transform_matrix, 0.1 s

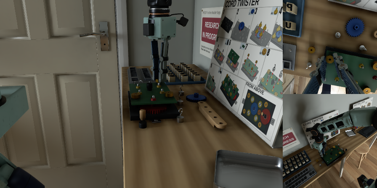R 519 191 70, 0 1 -100, 45 -89 -1, 22. Base. Camera 401 -610 261, 7 95 -30, 100 -8 -2
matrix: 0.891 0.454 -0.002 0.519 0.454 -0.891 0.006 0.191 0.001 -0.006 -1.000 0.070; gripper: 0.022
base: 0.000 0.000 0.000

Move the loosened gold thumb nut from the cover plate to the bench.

matrix: 0.559 0.829 -0.005 0.518 0.829 -0.559 0.004 0.190 0.001 -0.006 -1.000 0.069; gripper: 0.013
